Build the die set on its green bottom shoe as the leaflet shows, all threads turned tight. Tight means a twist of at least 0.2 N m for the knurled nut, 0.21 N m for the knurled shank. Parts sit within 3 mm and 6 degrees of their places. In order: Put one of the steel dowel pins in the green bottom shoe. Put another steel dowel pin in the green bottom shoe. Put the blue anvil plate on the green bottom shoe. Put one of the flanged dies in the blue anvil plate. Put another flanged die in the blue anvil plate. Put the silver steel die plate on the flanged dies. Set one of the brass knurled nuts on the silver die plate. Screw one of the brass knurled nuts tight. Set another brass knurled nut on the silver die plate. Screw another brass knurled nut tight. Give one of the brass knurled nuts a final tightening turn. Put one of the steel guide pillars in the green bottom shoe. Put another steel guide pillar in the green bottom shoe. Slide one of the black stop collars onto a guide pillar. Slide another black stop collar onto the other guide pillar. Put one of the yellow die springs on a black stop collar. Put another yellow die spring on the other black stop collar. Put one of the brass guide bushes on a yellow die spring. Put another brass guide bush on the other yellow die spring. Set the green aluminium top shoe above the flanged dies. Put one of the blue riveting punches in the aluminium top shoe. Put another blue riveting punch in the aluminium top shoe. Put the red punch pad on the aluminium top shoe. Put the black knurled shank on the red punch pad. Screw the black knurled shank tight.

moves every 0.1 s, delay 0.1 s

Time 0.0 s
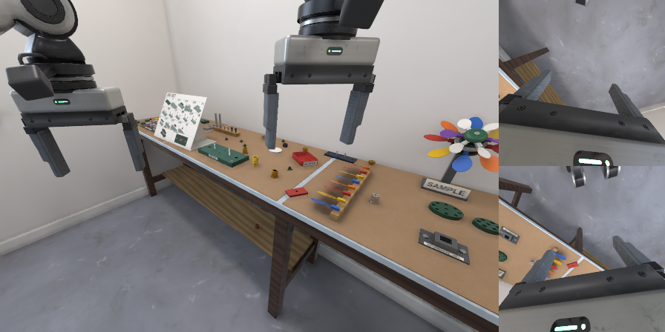C526 R522524316500600500401500484110e583483281 L436539320500600500401500483110e398495260 E491527

hold
R500498500 L500498500
R500492500e500492500 L500492500e500492500
R500485500e500484500 L500485500e500484500
R500478500e500479500 L500478500e500479500
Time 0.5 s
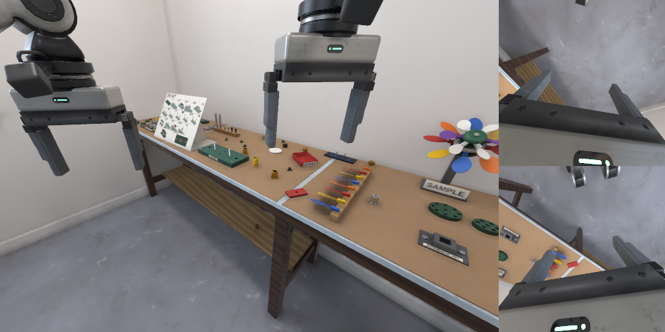C526 R522524316500600500401500484110e583483281 L436538320500600500401500483110e398495260 E491527

R500474500e499478500 L500474500e501478500
R500474500e499478500 L500474500e501478500
R500478500e500479500 L500478500e500479500
R500481500e500479500 L500481500e500479500
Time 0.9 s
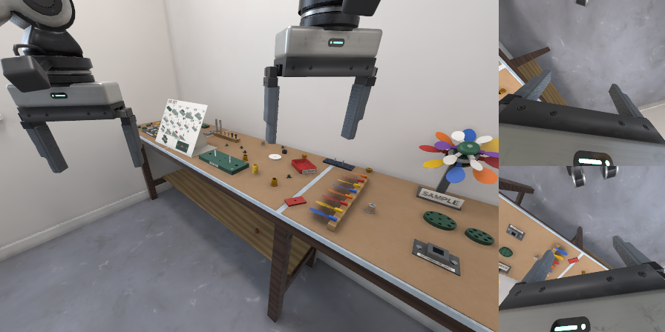C526 R522522316500600500401500484110e583484281 L436537320500600500401500483110e398496260 E491527

R500481500e500479500 L500480500e500479500
R500479500e500479500 L500479500e500479500
R500479500e500479500 L500479500e500479500
R500479500e500479500 L500480500e500479500
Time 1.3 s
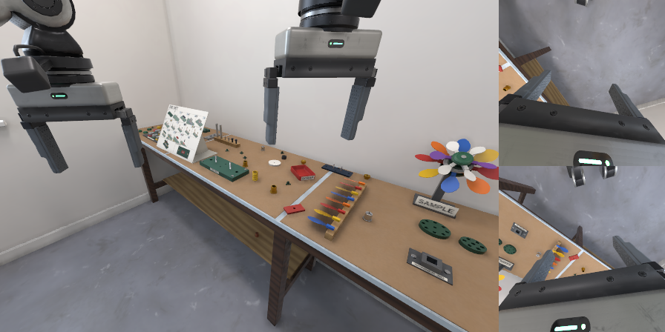C526 R522523316500600500401500484110e583484280 L436537320500600500401500483110e398496260 E491527

R500482500e501480500 L500482500e499480500
R500489500e502483501 L500488500e498484500
R500496500 L500496500
hold
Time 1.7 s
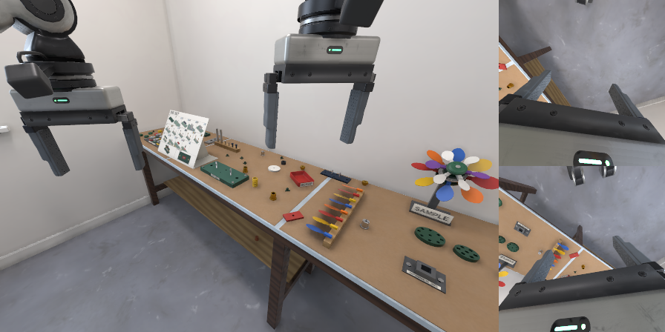C526 R522525316500600500401500484110e583483281 L436539320500600500401500484110e398495260 E491527

hold
hold
hold
R500500500
B505500502
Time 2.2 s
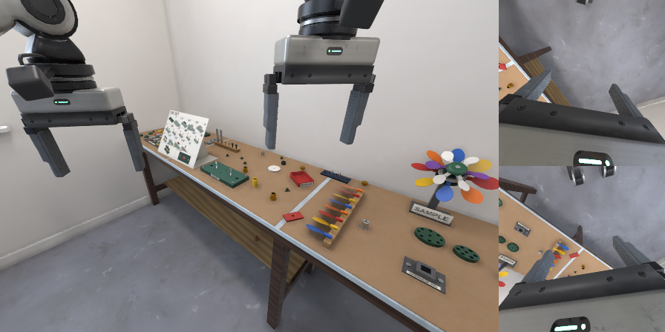C526 R522524316500600500401500484110e583483281 L436539320500600500401500483110e398495260 E491527

B513500506
B522500510
B530500513
B537501516
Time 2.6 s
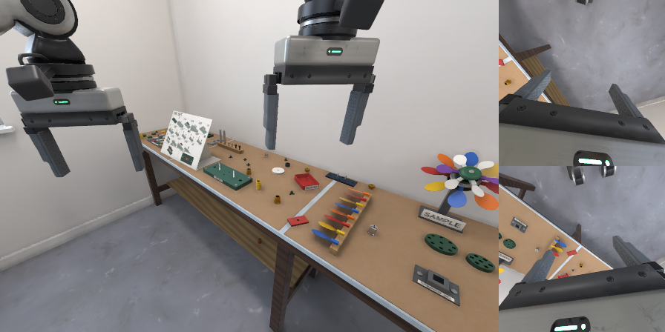C526 R522524316500600500401500484110e584483279 L436539320500600500401500483110e398495259 E491527

B544501519
B550501522
B556501524
B561501526
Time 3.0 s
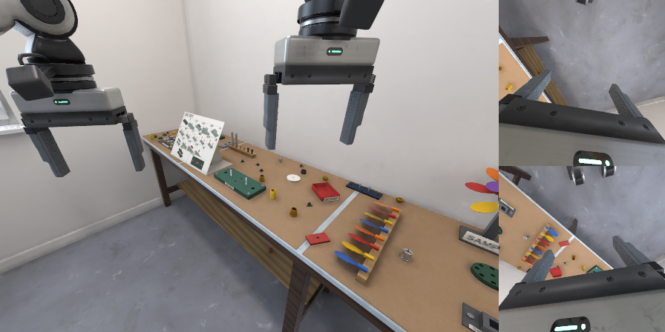C526 R522524316500600500401500484110e584483277 L436539320500600500401500483110e398495258 E491527

L499500500 B564502528
R499500501 B567502530
B569502531
B571502531
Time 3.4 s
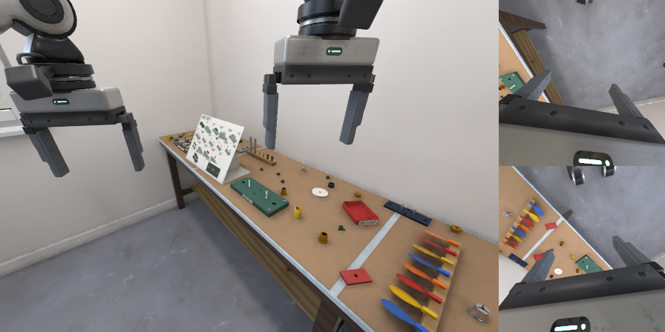C526 R522524316500600500401500484110e583483281 L436539320500600500401500483110e398495260 E491527

B571502531
B571502531
B569502530
B566502529
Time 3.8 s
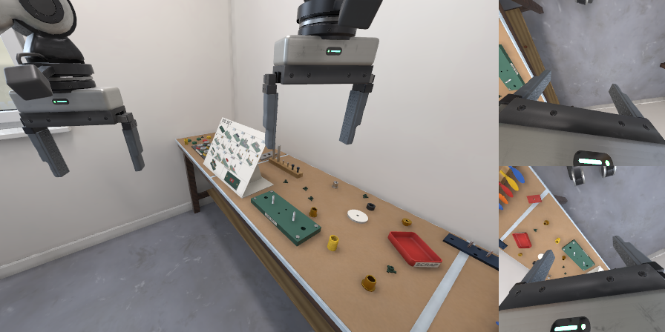C526 R522524316500600500401500484110e584483276 L436539320500600500401500483110e399495257 E491527

B562502528
B558501526
B552501523
B546501520
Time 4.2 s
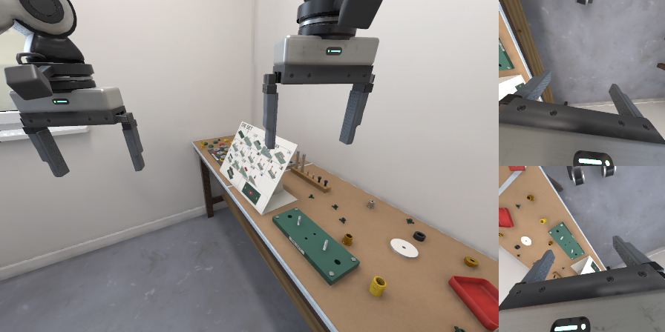C526 R522524316500600500401500484110e584483277 L436539320500600500401500483110e398495258 E491527

B540501517
L501500499 B533500515
R501500499 L501500500 B525500511
B517500508
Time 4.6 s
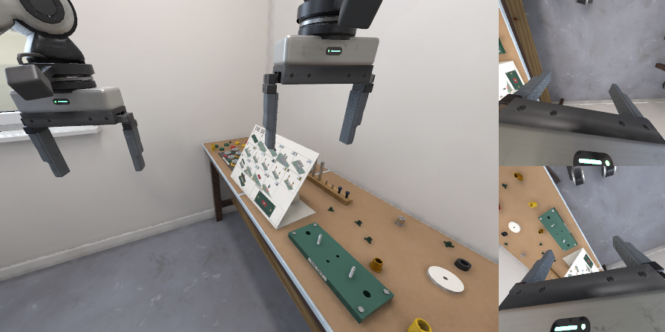C526 R522525316500600500401500484110e584483279 L437539320500600500401500483110e398495259 E491527

B509500504
B506500503
B513500508
B527501517
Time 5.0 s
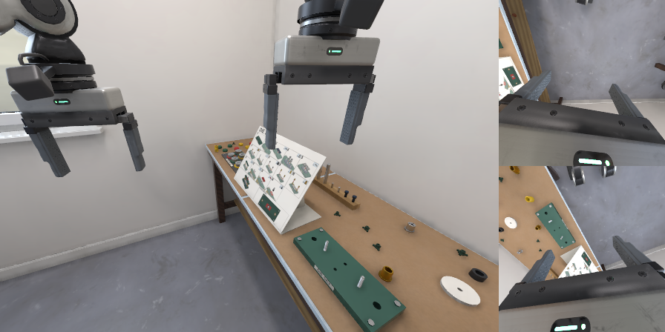C526 R522524316500600500401500484110e583483280 L436539320500600500401500483110e398495260 E491527

B541501525
L498502503 B552501532
R499500501 B559502536
B561502538
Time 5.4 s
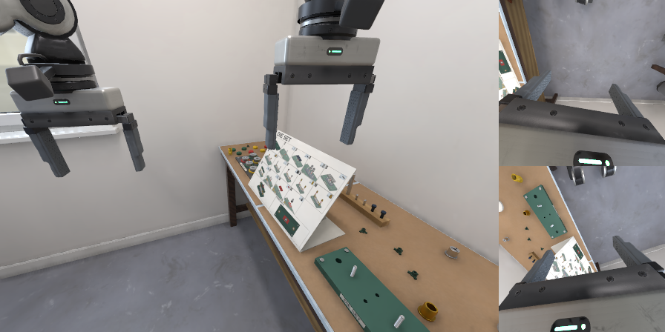C526 R522524316500600500401500484110e585483276 L436539320500600500401500483110e399495259 E491527

B560502537
B555502535
B547502530
R500500499 B535501522
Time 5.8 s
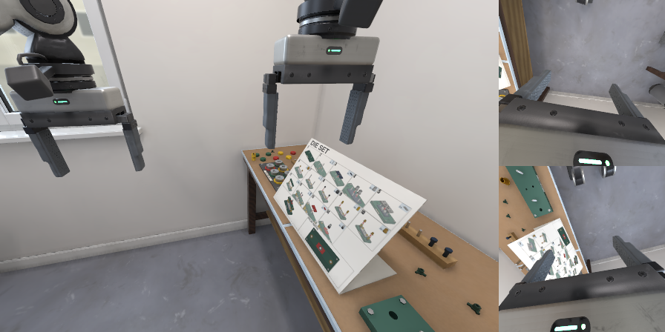C526 R522524316500600500401500484110e584483277 L436539320500600500401500483110e399495258 E491527

B522500514
hold
hold
R501499498 L501499498
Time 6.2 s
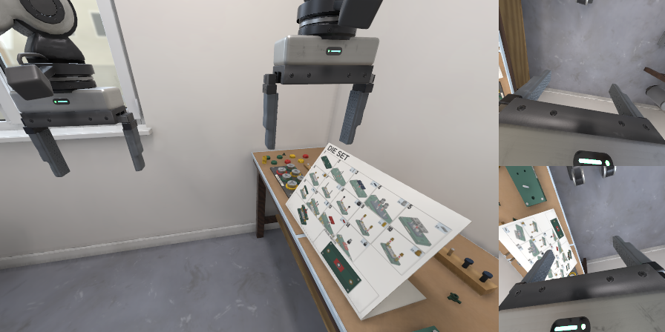C526 R522525316500600500401500484110e583483281 L436539320500600500401500483110e398495260 E491527

hold
hold
hold
hold
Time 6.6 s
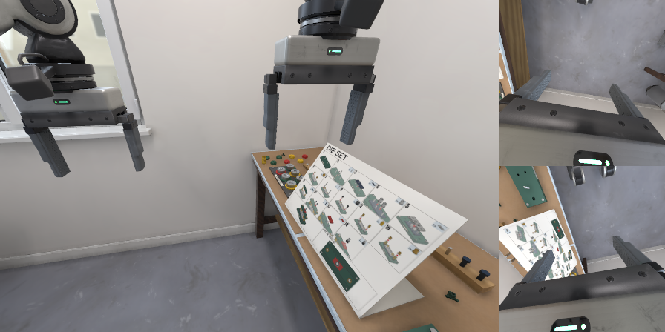C526 R522524316500600500401500484110e583483281 L436539320500600500401500483110e398495260 E491527

E497501
E479508
E448519
E415531
E393539
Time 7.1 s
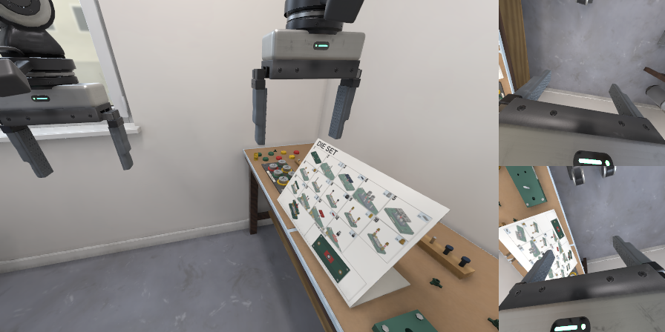C529 R511523318500600500404500472110e576482291 L426538312500600500404500472110e394494248 E484530

E389540
E406534
E438522
hold
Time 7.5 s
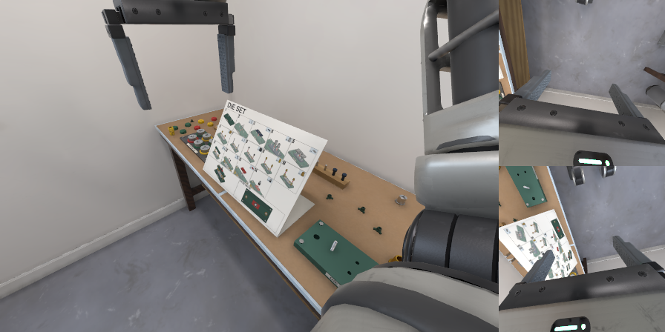C538 R471520316500600500425500434110e541479319 L396534273500600500426500433110e396490202 E458539

hold
hold
hold
hold
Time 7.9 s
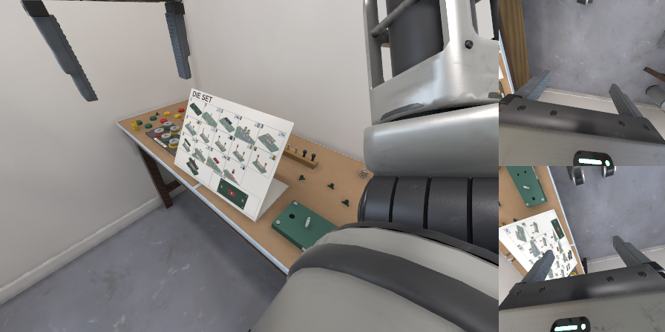C539 R464519313500600500430500429110e535478322 L394534266500600500431500428110e398490195 E454540

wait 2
R500501500500501500500
R501505500499503499500e500504504
R502510501499505499500e499509509
R504515502498508498500e499515514
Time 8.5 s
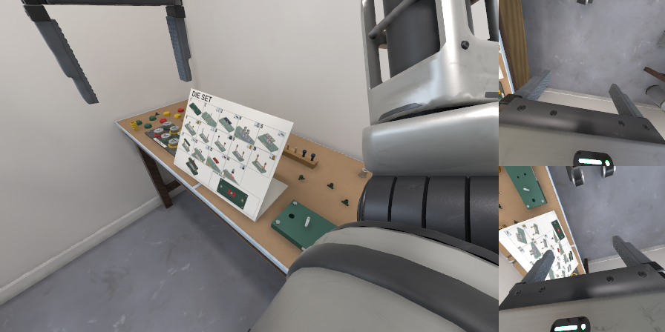C539 R465521314500600499428500431110e535479322 L394534266500600500431500428110e398490195 E454540

R506519502497512498500e500519518
R507523502497515498500e501524520
R508526503498518497500e502529521
R510528504498521497500e503534522
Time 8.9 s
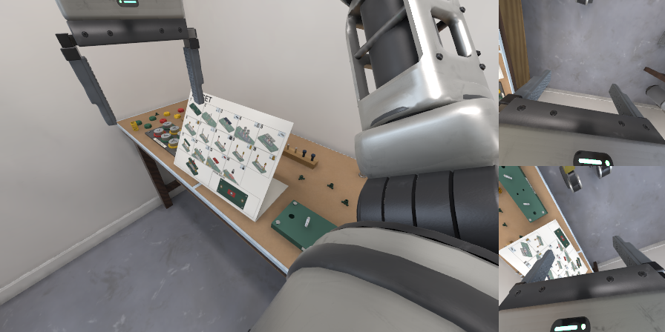C539 R467530314503600495416500446110e535487330 L394534266500600500431500428110e398490195 E454540

R512529505498524498500e507537522
R514530506498527498500e510539520
R515530507499530498500e512540517
R517530508500531499500e515540513
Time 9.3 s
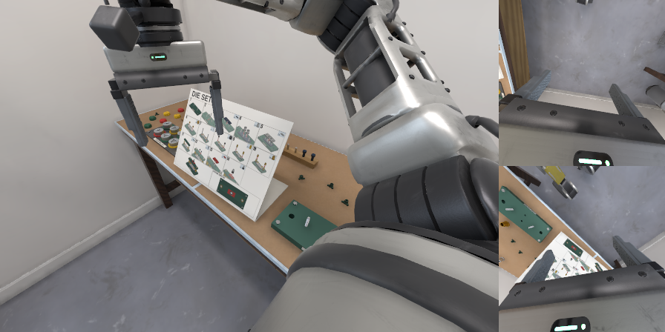C539 R473542317504600491402502480110e538502339 L394533266500600500431500428110e398490195 E454540

R518528509501533499500e519539510
R519526509502534499500e519535506
R520524509503533499500e521532503
R520522509503532499500e521528500
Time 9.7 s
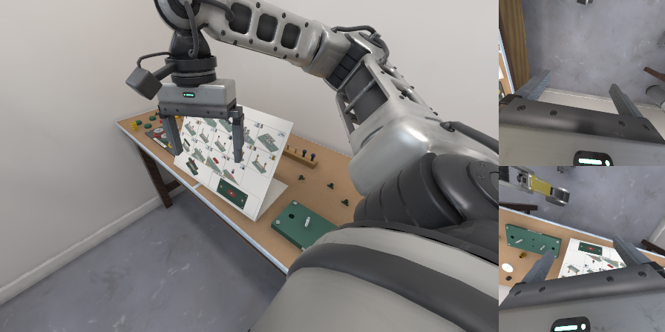C539 R481554320501600492404503529110e545519343 L394534266500600500431500428110e398490195 E454540

R519519509503530499500e521522498
R518516509504527499500e519518497
R516513507504523499500e515515497
R513510505503518499500e512512498
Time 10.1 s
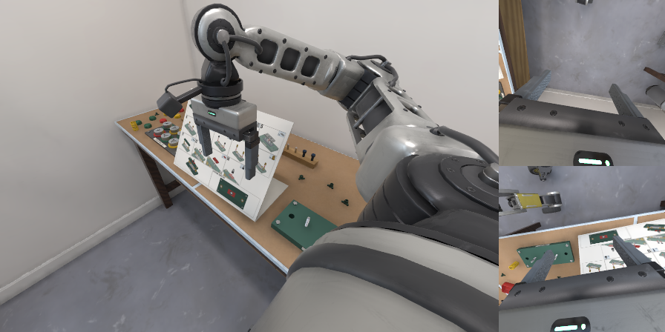C539 R489562324500600497425502566110e555529343 L394533266500600500431500428110e398490195 E454540

R509507504502513499500e509506498
R506504503501509500500e507503498
R503502501501504500500e503502500
R501500500
